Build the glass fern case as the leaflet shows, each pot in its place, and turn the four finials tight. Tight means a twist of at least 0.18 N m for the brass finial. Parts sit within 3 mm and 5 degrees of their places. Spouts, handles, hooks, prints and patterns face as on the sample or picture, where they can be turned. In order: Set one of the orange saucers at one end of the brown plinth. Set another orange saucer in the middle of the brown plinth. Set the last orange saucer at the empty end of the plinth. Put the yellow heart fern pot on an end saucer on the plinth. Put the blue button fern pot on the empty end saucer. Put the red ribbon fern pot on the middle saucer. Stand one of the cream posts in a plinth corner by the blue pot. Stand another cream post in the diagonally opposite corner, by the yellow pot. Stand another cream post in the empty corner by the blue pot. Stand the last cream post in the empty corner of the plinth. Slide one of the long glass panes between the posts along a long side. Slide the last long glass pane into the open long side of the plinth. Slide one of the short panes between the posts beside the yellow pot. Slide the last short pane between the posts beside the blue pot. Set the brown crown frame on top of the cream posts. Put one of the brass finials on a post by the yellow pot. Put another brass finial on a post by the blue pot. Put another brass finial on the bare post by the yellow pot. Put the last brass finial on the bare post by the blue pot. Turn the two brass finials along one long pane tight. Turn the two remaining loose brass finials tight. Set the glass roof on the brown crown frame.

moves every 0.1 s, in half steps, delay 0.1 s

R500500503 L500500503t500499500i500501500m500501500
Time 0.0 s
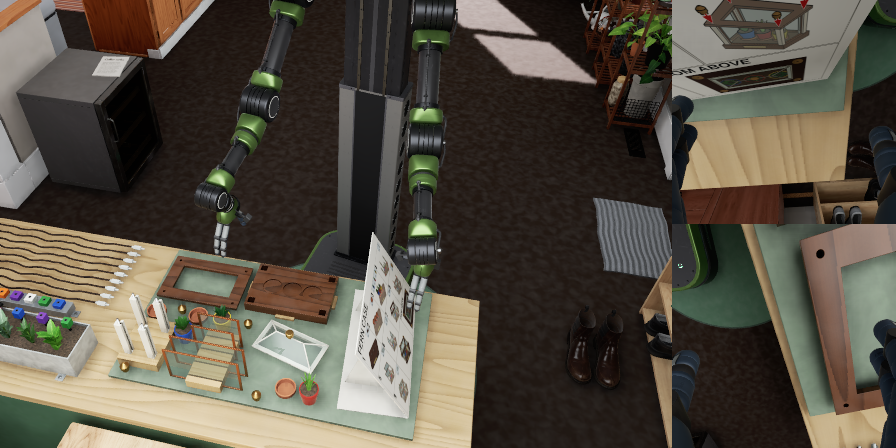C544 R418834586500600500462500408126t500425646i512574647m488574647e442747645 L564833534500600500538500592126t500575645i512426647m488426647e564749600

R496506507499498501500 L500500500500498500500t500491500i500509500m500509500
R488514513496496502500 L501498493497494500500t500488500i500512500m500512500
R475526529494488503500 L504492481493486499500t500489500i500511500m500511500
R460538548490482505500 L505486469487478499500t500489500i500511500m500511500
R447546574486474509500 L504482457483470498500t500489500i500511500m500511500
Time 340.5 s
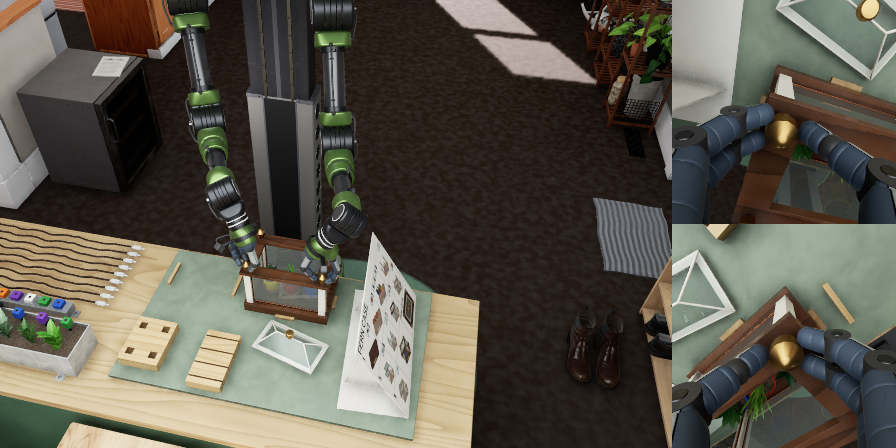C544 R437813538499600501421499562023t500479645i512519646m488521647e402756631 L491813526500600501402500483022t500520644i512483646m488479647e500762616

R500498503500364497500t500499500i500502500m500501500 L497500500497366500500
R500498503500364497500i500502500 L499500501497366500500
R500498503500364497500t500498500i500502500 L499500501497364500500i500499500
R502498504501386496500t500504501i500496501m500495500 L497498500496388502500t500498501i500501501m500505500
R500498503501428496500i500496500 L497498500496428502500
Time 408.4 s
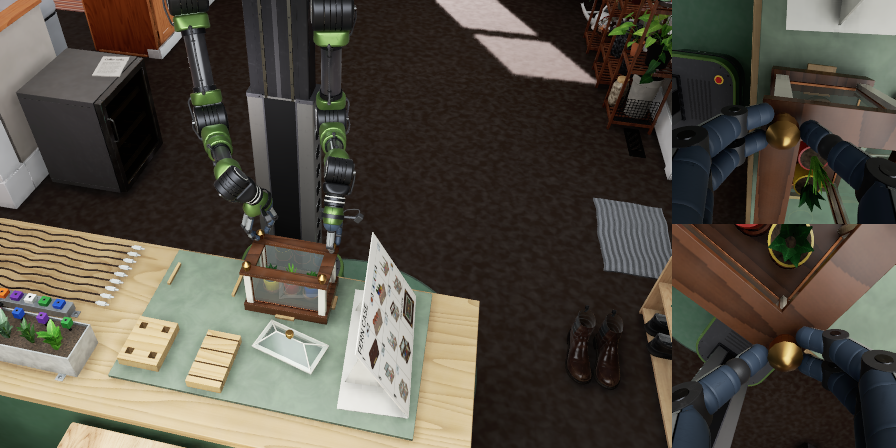C544 R444813571500600500417499444019t500480645i512517646m488517646e402763644 L499813559500600499481499402021t500520645i512484646m488482647e496773661

R500500500500604500500t500518492i500485494m500485494 L497502503501602499500t500493497
R499500501499628499500 L497500503500626500500t500492498i500504499m500508498
R500500500499636499500t500516493i500486495m500486495 L497500503499638501500t500492497i500505498m500509497
R500500500499640499500t500516494 L497500503499642501500t500490497i500506499m500510497
R500498500497616497500t500508497i500493498m500493498 L497500503497618503500t500495498i500502499m500505498
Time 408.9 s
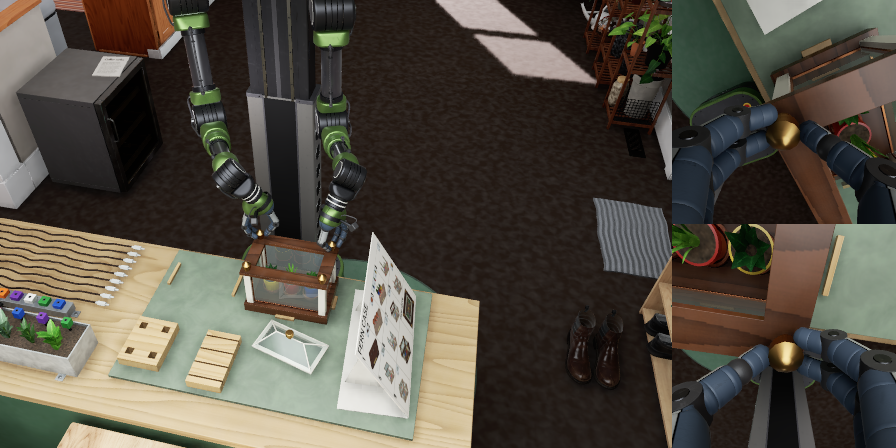C544 R444813571499600500400499505016t500482644i512516646m488516646e399767653 L499813559501600501427501432017t500519645i512487645m488483647e497773655

R501498501497574497500t500501500i500501500m500499500 L497498503500576503500t500499500i500499500m500499500
R500498503497512497500t500499500i500501500m500501500 L499500504500512503500t500501500i500498500m500498500
R500500503499448499500t500498500i500502500m500502500 L500500503501448501500t500502500i500496500m500497500
R499500504500400500500 L500500503500400500500t500502500m500497500
R499500504500374500500 L499500501500374500500m500498500
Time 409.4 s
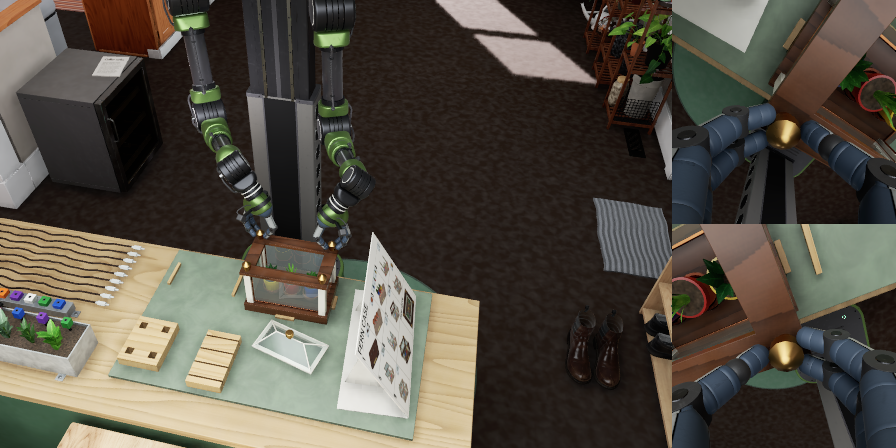C544 R444813571500600500410500544021t500480644i512518646m488518647e398769659 L499813559500600500406500467021t500521645i512485646m488481647e499772649

R499500504501362499500 L499500501499364499500
R500500503501358499500 L500500500499360499500i500497500m500498500
R500500503500382497500t500502500i500497499m500497499 L499500499497384500500t500496501i500501501m500505500
R500500503500424497500t500513496i500489496m500488496 L499498499496426502500m500505500
Rt500522490i500481493m500481493 Lt500496500
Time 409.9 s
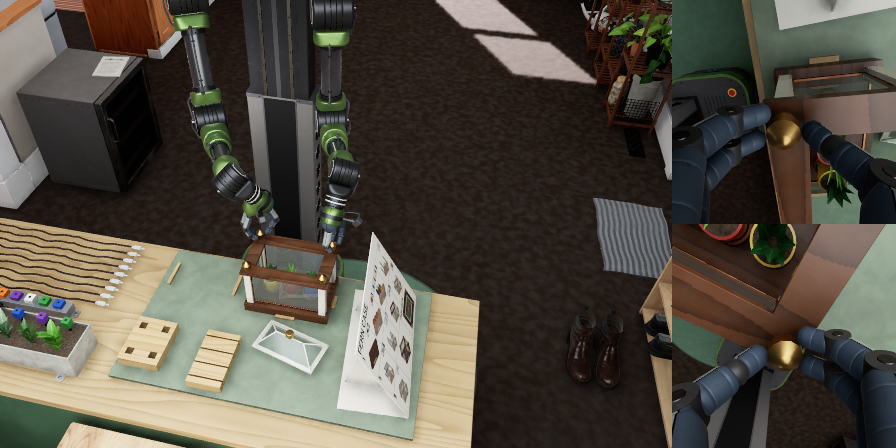C544 R444813571500600499413499452020t500480644i512518646m488517646e402763645 L499813559500600501473501404022t500521646i512482646m488481647e496773661

R500500503501490499500t500523489i500480492m500480492 Lt500496498i500502499m500504498
R500500503500522500500 L497500503499522499500t500493497i500504498m500507497
R500500500500564500500t500520491i500483494m500483493 L497502503499564499500t500494497m500506497
R499500501500604500500i500484494 L497500503500602500500t500493497i500504499m500506498
R499500501500628500500t500519492m500484494 L497500503500626500500t500492497i500505499m500507498
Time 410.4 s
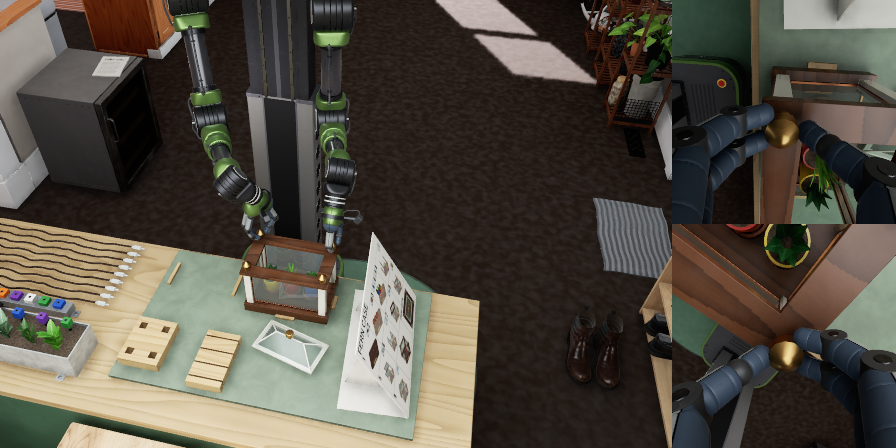C544 R444813571500600499411499454016t500483644i512515645m488515646e401764645 L499813559500600500470500404018t500518645i512484646m488483646e496773661

R499500501499638499500t500518492i500485494m500485494 L497498503499636501500t500489496i500506498m500509497
R499500501499640499500 L497498503499642501500t500487495i500508497m500510496
R500500500497616497500t500509497i500493498m500492498 L497498503499618501500t500493498i500504499m500505499
R500500500497574497500t500501500i500499500m500499500 L497498503500576503500t500501500i500499500m500499500
R500500503497512497500t500499500i500501500m500501500 L499498501500514503500t500502500i500498500m500498500
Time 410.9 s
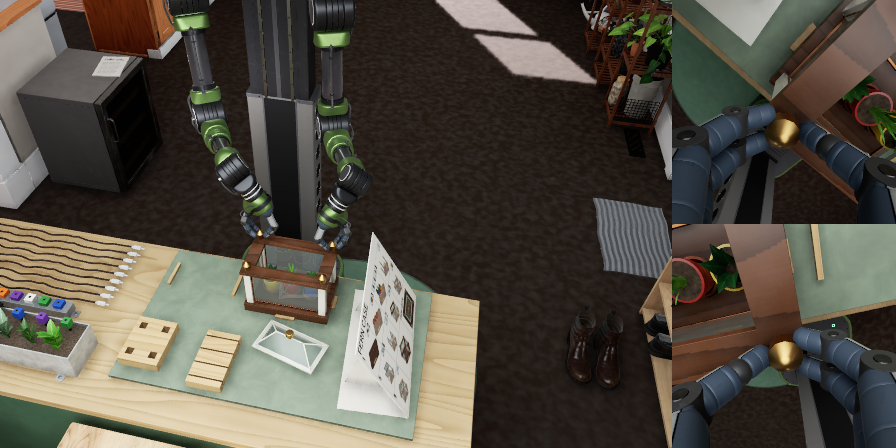C544 R444813571499600500409499541016t500482644i512515646m488515646e398769658 L499813559501600500407501463017t500518645i512485646m488483646e498772650

R500500503499448499500t500498500i500502500m500502500 L500500503501448501500t500503500i500497500m500497500
R499500504500400500500 L500500503500400500500
R499500504500374500500 L499502501500374500500
R500500503501362499500m500500499 L499500501499364499500
R500500503501360499500t500500499 L500500500499362499500
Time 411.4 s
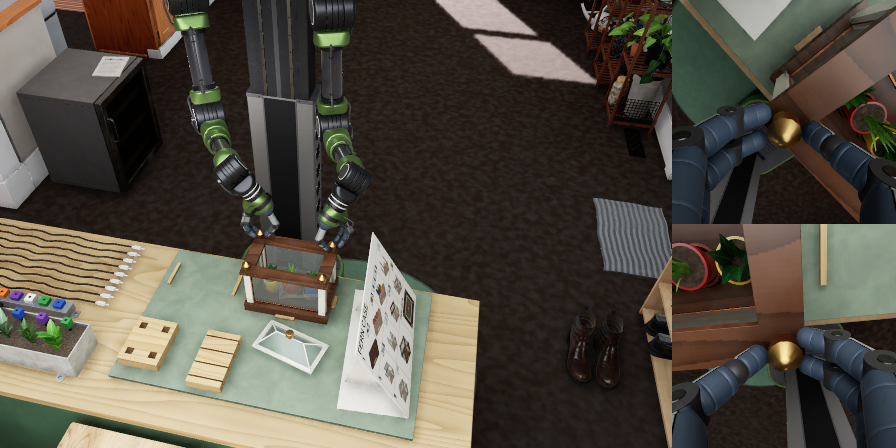C544 R444813571499600499400499503022t500479644i512518646m488518646e400766652 L499813559500600501428501430024t500522645i512482646m488480646e497773656

R500500503501382496500t500502500i500498500m500497500 L499498499497384500500t500496501i500502501m500504500
R500500503501424496500t500512496i500489497m500489497 L499498499494426500500
R500500503501464499500t500522491i500482493m500482493 Lt500496500
Rt500524489i500480492m500481492 Lt500497499i500502499m500503499
R499500501500522500500m500481492 L497502503500520500500t500492496i500506497m500508497
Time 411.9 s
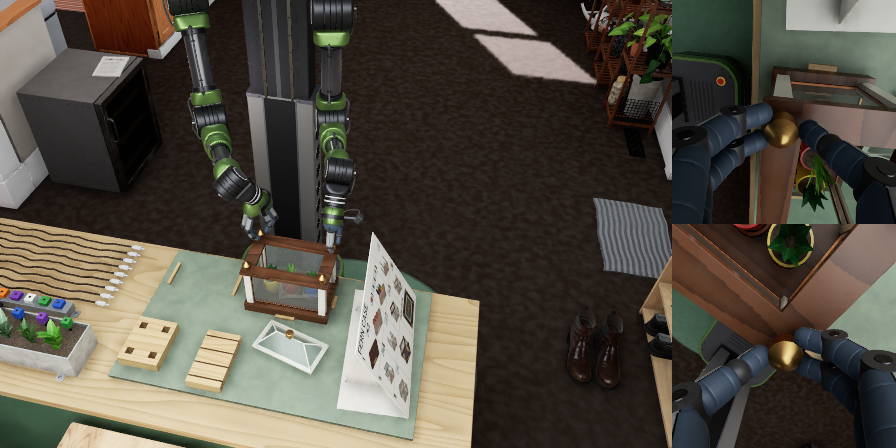C544 R444813571500600500417500445016t500482643i512516646m488515645e402763644 L499813558500600500481500402020t500519646i512483647m488481647e496773661

R499500501500564500500t500521491m500482493 L497502503500564500500t500490496i500508497m500510497
R500500500500604500500t500520491i500483493 L497502503500604500500t500492497i500505498m500508497
R499500501500628500500t500519491m500483493 L497500503500628500500t500492497i500506498m500510497
R500500500499638499500t500518492i500484494m500484494 L497500503499636501500t500491497
R499500501499640499500 L497500503499640501500t500489496i500507498m500510497
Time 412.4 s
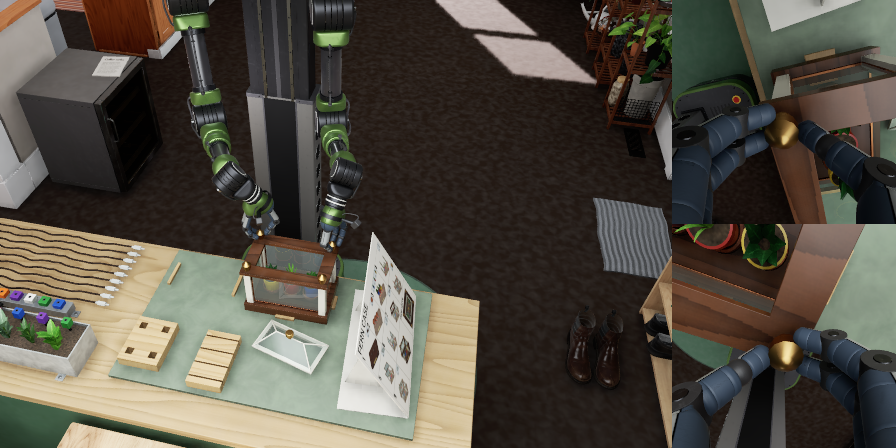C544 R444813571499600500401499486016t500483643i512516646m488515646e400766650 L499813559501600501441501419017t500518645i512485646m488483646e497773657

R500498500497618497500t500518493i500485494 L497500503500618503500t500487495i500507498m500511496
R500498500497576497500m500485494 L499500504500578503500t500486495i500508498
Rt500517493 Lt500487495i500507498
Ri500486494
Lt500488496
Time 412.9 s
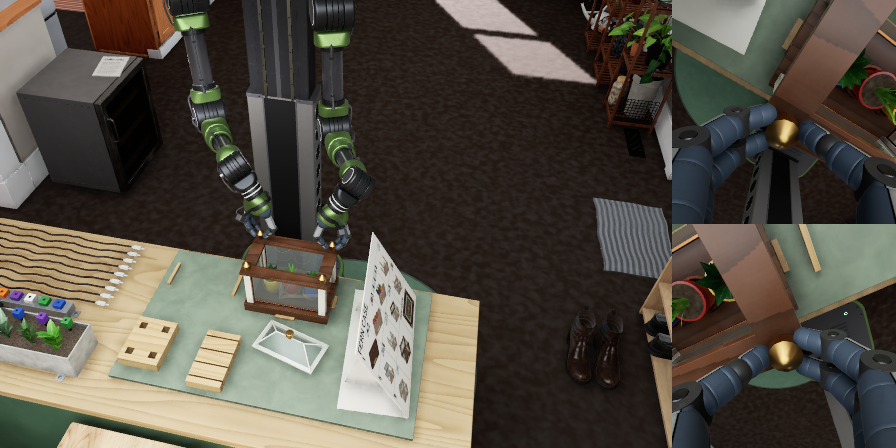C544 R444813571500600500416500554016t500482644i512515646m488515646e398769660 L498813559500600500402500478016t500518645i512486646m488483646e499772647

Li500506498
Rt500512495i500490496m500489496 Lt500491497i500504498m500508497
R499500501t500504499i500496499m500496499 Lt500497499i500502499m500503499
R499500501499492501500t500499500i500501500m500501500 L500500503500492500500t500501500i500499500m500499500
R500500503500456500500t500498500i500502500m500502500 L500500503500456500500t500502500i500498500m500498500
R500502503500414500500t500498500 L500500503501414499500t500503500i500497500m500497500
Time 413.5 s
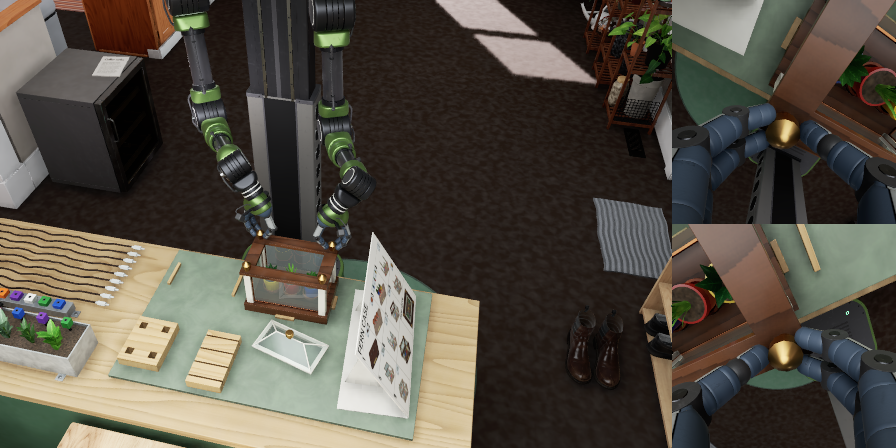C544 R444813571500600500413500550020t500480644i512518646m488517646e398769660 L499813559499600500404499473020t500520645i512485646m488482646e499772648

R499502504500380500500 L500502503501382499500i500497500m500497500
R499500504500366500500 L499500501500366500500
R500500503500360497500 L500500500497362500500
R500498503500366497500t500501502i500497501m500497501 L499498499496368499500t500497500i500503501m500504500
R500498503503402497500i500496501m500496501 L499498499494404500500t500496500m500505500
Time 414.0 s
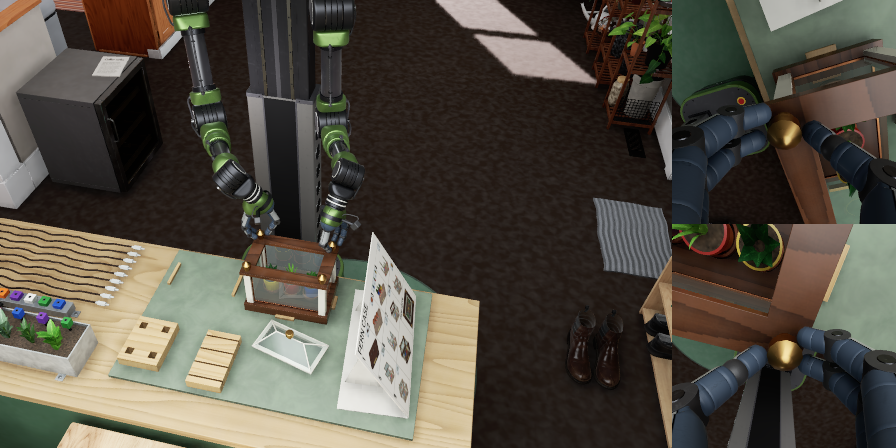C544 R444813571499600499406499465022t500479644i512518646m488517646e401765648 L499813559500600501459501409024t500522645i512482646m488480646e496773659

Rt500503501 Li500504500
R500500503t500505500i500500499m500501500 Lt500496500i500503500m500501500
R500502503500500500500t500501500i500497499m500497499 L499500501500500500500t500496500i500501499m500501499
R500502500500532500500t500510496i500488496m500490496 L497502503500532500500t500495498i500505498m500506498
R500502500500566500500t500518492i500481493m500482493 L497502503500566500500t500486494i500513495m500515495
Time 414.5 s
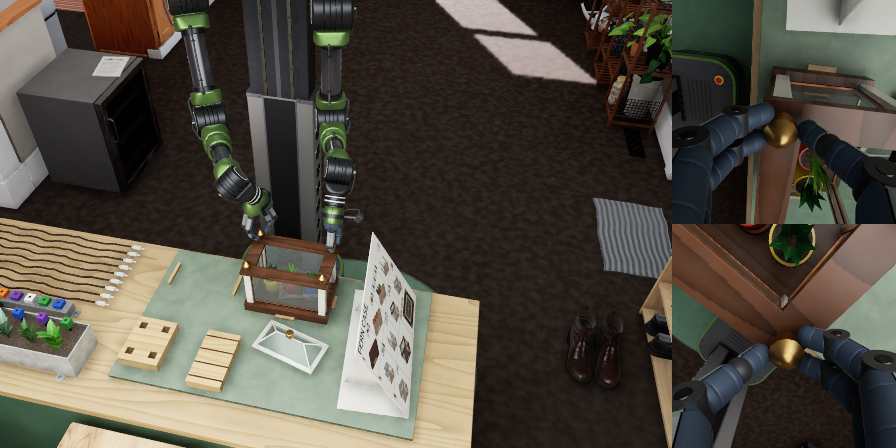C544 R444813571500600500415500448018t500481646i512518647m488516647e402763644 L499813559500600500477500403019t500518645i512484647m488480647e496773661

R500502500499592499500t500521490i500480492m500481492 L497502503500592500500t500478488i500520491m500522491
R500500500499598499500t500519491i500482493m500483493 L497500503500598500500t500477489i500519492
R500500500499574499500t500518492i500483493 L497500503499574501500t500477489m500520492
R500500500499542499500 L497498503499544501500t500476489m500520492
Rm500484494 Lt500476488i500518492
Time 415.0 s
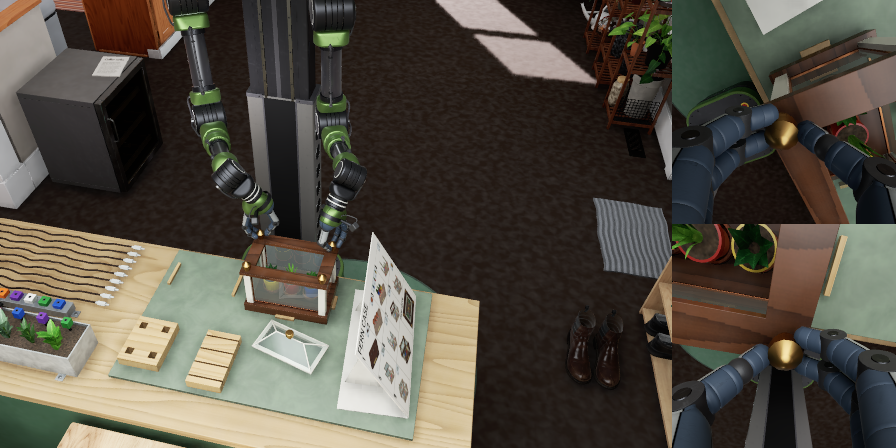C544 R444813571500600500400500498016t500482645i512516647m488514647e399767653 L499813559500600500431500428015t500517644i512487646m488483646e497773656

hold
hold
hold
R500500500500534500500 L499500504500532500500
R500500500500562500500 L499500504500560500500
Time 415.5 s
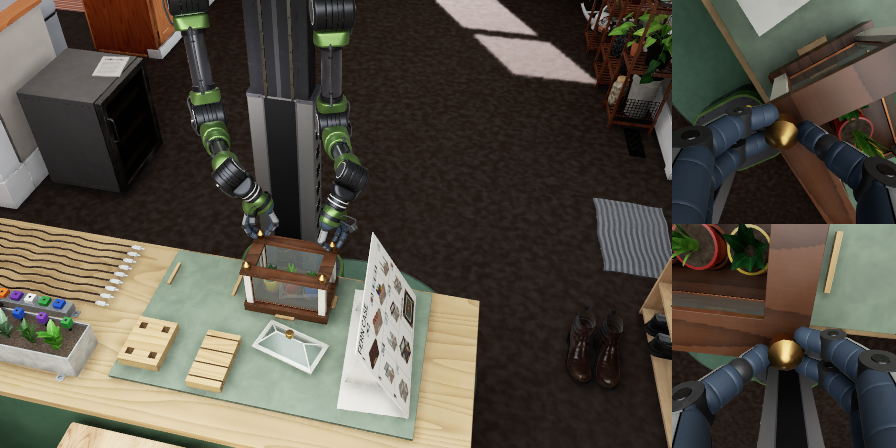C544 R444813571500600500400500504016t500482645i512516647m488514647e399767654 L499813559500600500426500432015t500517644i512487646m488483646e497773655

R500500500499560499500 L499498504500560500500
R500500500499538499500
hold
R499500501t500517493i500485494
hold
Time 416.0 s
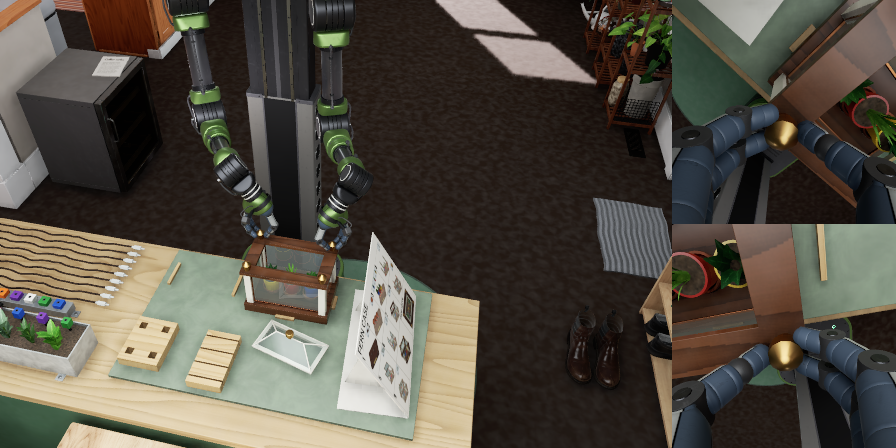C544 R444813571500600500405500530016t500482645i512515647m488515647e398768657 L499813559500600500412500453015t500517644i512487646m488483646e498772651

L499498504500502500500
hold
Rt500508497i500493498m500491497 Lt500488495i500509497m500510497
Rt500499500i500499500m500499500 Lt500501500i500501500m500501500
Rt500499500i500501500m500501500 Lt500501500i500499500m500499500
Rt500498500i500503500m500502500 L499500504t500502500i500497500m500497500
Rt500497500i500504500m500503500 Lt500503500i500496500m500496500
Rt500495500i500506499m500508499
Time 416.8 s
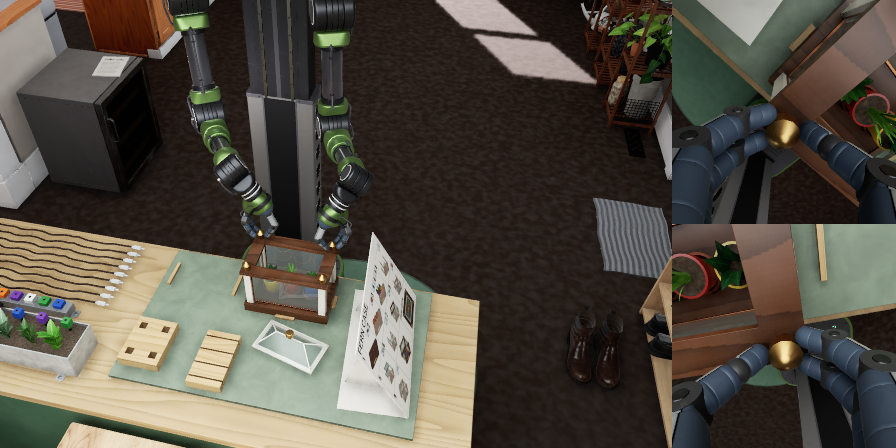C544 R444813571500600500405500530021t500480645i512518647m488517648e398768657 L499813559500600500411500454020t500520645i512485646m488481647e498772651

hold
Rt500498500m500504499 Li500495500
Ri500501500 Lt500501500m500499500
Li500496500
R499498501m500499500 L500496503t500501501
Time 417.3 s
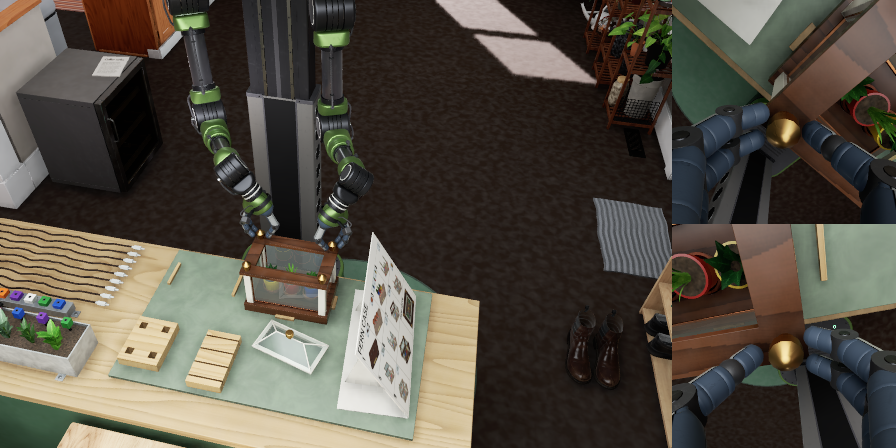C544 R444813571500600500405500530031t500476645i512523646m488524646e398768657 L499813559500600500411500454027t500523645i512479646m488478647e498772651

R499490501 L500490503
R497478503 L497478500
R493466504499502501500 L494464495i500499500
R480458509499504501500 L485458481t500503500i500497500m500497500
R464454515500508500500 L473458464
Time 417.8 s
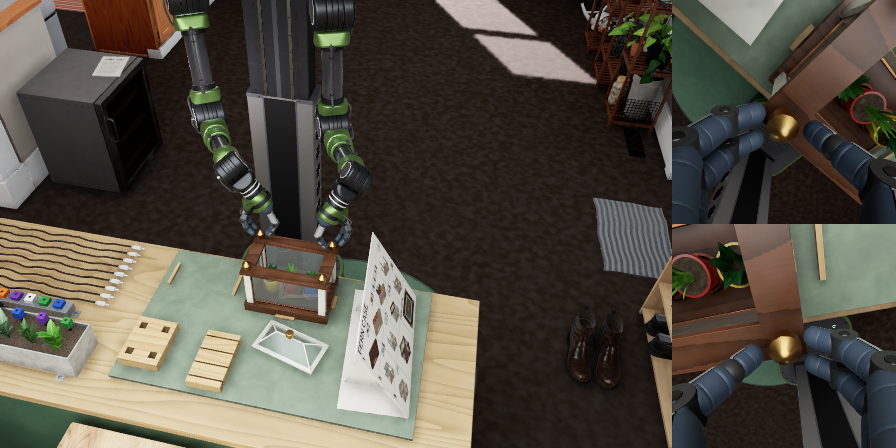C544 R444809571500600499405500531030t500476645i512523646m488523646e398768657 L498809558500600500411500454029t500524646i512477646m488477647e498772649

R439456525500514500500 L457468440497498500500t500502500m500498500
R415460532501518499500 L441482417
R394468540501522499500 L429496398496496502500
R381472545500526500500 L423506386
R376474548500528500500 L423514381497496503500
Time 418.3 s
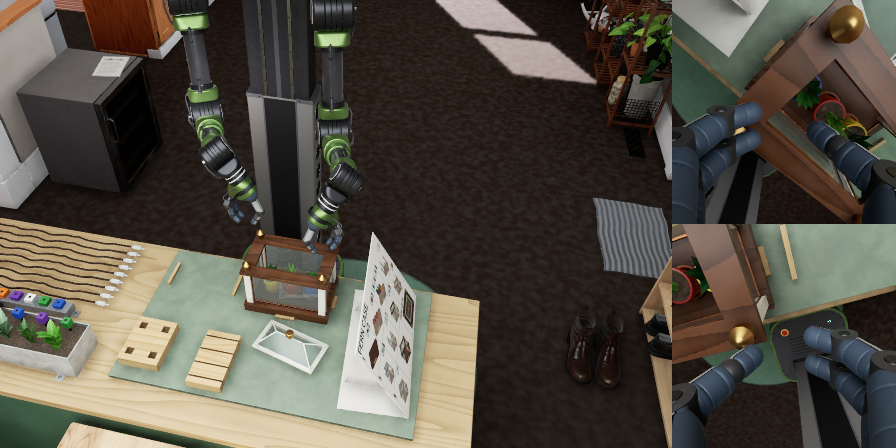C544 R432801575500600500408501539030t500476645i512523646m488523646e394770663 L490805546500600499412499453034t500526646i512475646m488475647e498770638

R374474549500528500500 L427518376499496501500
R376474551500528500500 L435522373499494501500
R376474551501528501500 L442524369500494500500
R381474548500528503500 L449524373500494500500
R392476544500526503500 L454522383501494499500
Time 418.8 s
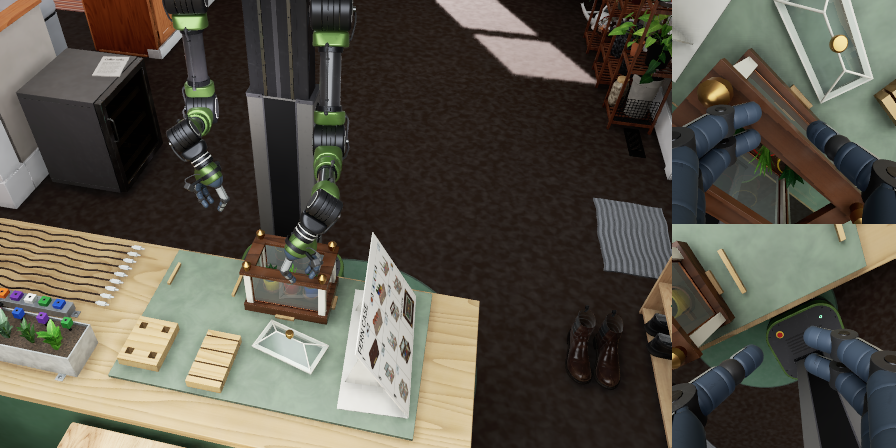C544 R406796585501600499418501557030t500476645i512523646m488523646e389772676 L476808520499600499413499450034t500526646i512475646m488475647e495762616

R409482538501522501500 L464518403500494497500
R434486529501516501500 L474512429499494499500
R458492521501510501500 L486508457499496499500
L494504478
R492500506
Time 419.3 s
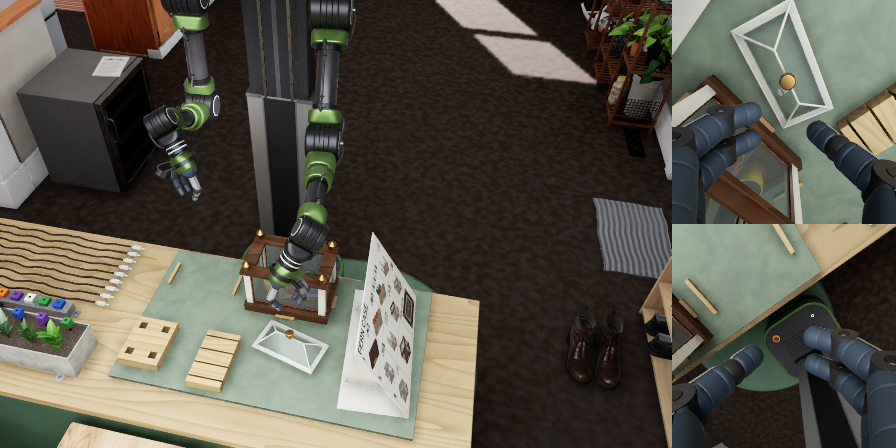C544 R389792591501600499427501568030t500476645i512523646m488523646e388773682 L469812501500600500415500447034t500526646i512475646m488475647e491749597

hold
hold
hold
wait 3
L501502501
hold
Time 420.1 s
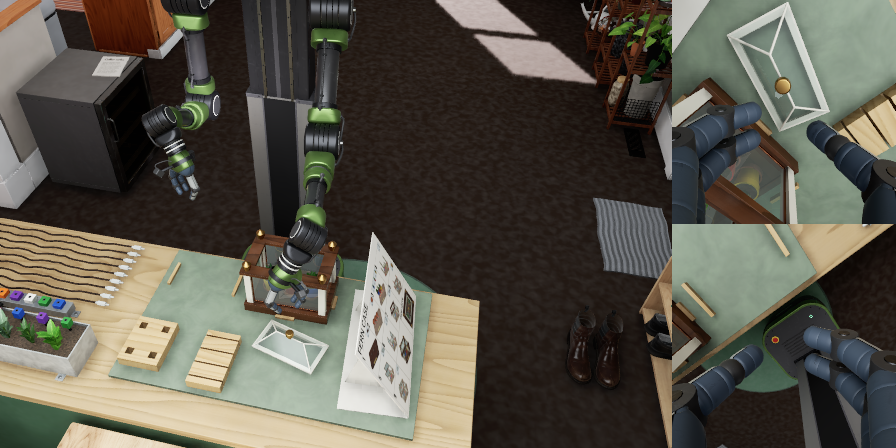C544 R388792592500600500427500569030t500476645i512523646m488523646e388773682 L469812500500600500415500447034t500526646i512475646m488475647e491747595

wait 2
L499502501
R500510503e498508493 L499510501e498504496
R500526503e498524493 L499524501e500520497
R500544503e498540493 L500544503e500538497
R500560503e498552496 L500560503e500548497
R499566501e498556496 L500566503e500552494
